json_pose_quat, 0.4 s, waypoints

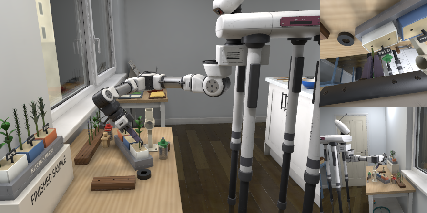R 579 196 129, -55 -16 -82, 29 -96 -1, 5. Base. Camera 320 1207 539, 15 -96 -25, -99 -15 -3
{"arm": {"position": [0.579, 0.196, 0.129], "rotation": [0.041, 0.943, 0.140, -0.298], "gripper": 0.005}, "base": [0.000, 0.000, 0.000]}

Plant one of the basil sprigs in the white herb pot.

{"arm": {"position": [0.577, 0.195, 0.110], "gripper": 0.006}}
